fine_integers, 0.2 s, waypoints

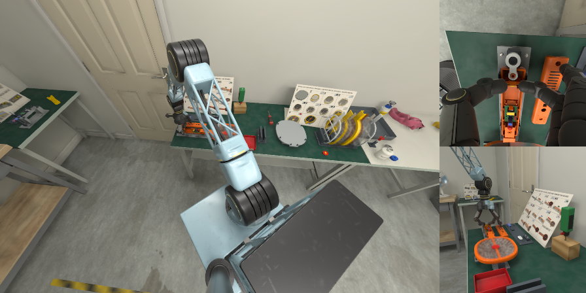R 790 -25 47, -2 1 -100, 77 -64 -2, 18, tips 0 -21 158, 30 95 176, 0 20 160, -30 94 177. Camera 0 164 912, 47 -32 -82, -55 -83 0
78997,-2460,4687,-28298,-13268,141,1815,0,-2143,15782,3034,9484,17629,0,2003,16033,-3034,9432,17656

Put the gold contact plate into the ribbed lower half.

79008,-2469,4666,-28297,-13265,142,347,0,-1943,15682,3034,9538,17600,0,1603,15933,-3034,9425,17662
